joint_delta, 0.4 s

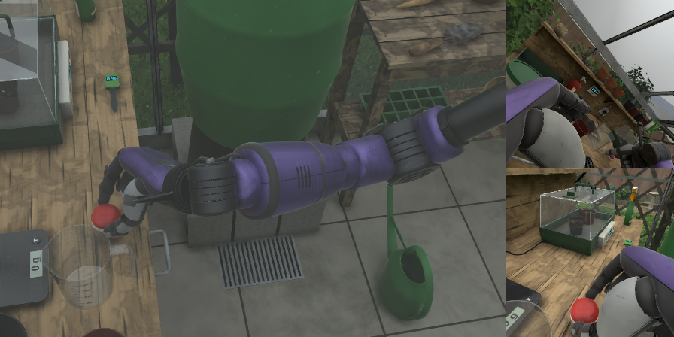R joints 31 13 -18 85 -21 -88 105, 938 -469 941, 51 5 -86, 11 -99 1, 30, tips 29 46 217, 28 126 219, 11 79 110, -17 76 98, -38 73 89. L joints 7 40 -34 119 48 -9 75, 650 77 1118, 13 -99 -6, -99 -13 -3, 168, tips 26 18 216, 37 -182 218, 7 -183 219, -22 -184 213, -49 -181 180. Torso joints 629. Camera 866 297 2096, -17 -58 -80, -98 19 7

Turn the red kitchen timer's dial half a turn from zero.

R503501501500508495494501t500498500i500502500m500499501r500500500l500500501 L500500500500500499500500
